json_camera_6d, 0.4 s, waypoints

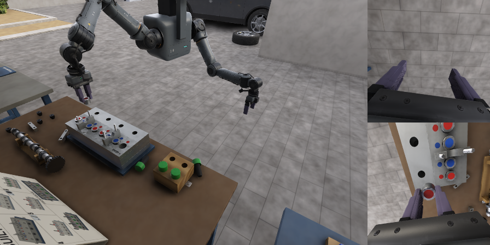R -464 -117 927, -2 79 61, -56 50 -67, 29. L 477 -95 1432, -1 79 61, 67 -45 59, 94. Base. Camera 1526, 1 -79 -61
{"right": {"position": [-0.464, -0.117, 0.927], "rotation": [0.832, 0.349, -0.432, -0.555, 0.499, -0.665], "gripper": 0.029}, "left": {"position": [0.477, -0.095, 1.432], "rotation": [-0.739, -0.419, 0.528, 0.674, -0.446, 0.589], "gripper": 0.094}, "base": [0.000, 0.000, 0.000]}

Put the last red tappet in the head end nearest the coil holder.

{"right": {"position": [-0.363, -0.074, 0.827], "rotation": [0.832, 0.349, -0.432, -0.555, 0.499, -0.665], "gripper": 0.000}, "left": {"position": [0.477, -0.095, 1.432], "rotation": [-0.739, -0.419, 0.528, 0.674, -0.445, 0.590], "gripper": 0.094}, "base": [0.000, 0.000, 0.000]}
